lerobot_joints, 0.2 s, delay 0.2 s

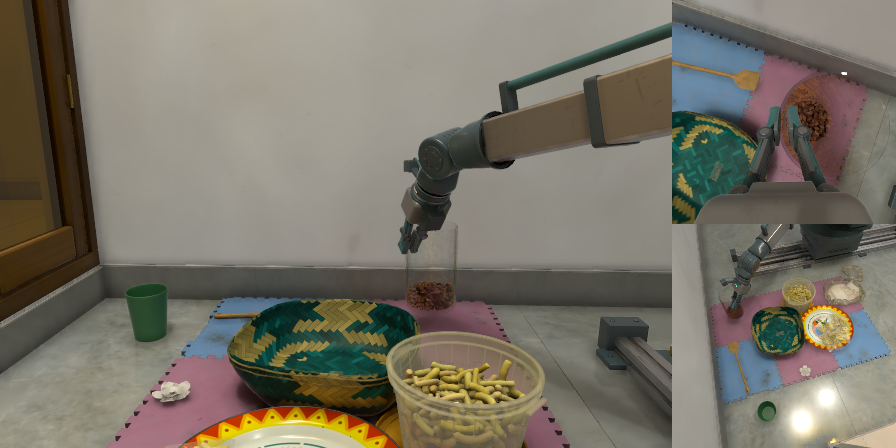R joints -37 76 141 141 -13 -42 -157, 749 478 187, 54 21 -81, 36 -93 0, 8. Torso joints 65. Camera -208 555 450, 97 6 -23, 6 -100 -1
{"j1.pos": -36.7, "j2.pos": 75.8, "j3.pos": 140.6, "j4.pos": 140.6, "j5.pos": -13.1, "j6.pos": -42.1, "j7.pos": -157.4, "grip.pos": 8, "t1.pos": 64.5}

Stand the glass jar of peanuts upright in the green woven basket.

{"j1.pos": -41.4, "j2.pos": 82.3, "j3.pos": 122.9, "j4.pos": 122.9, "j5.pos": -11.3, "j6.pos": -47.9, "j7.pos": -160.9, "grip.pos": 1, "t1.pos": 64.7}
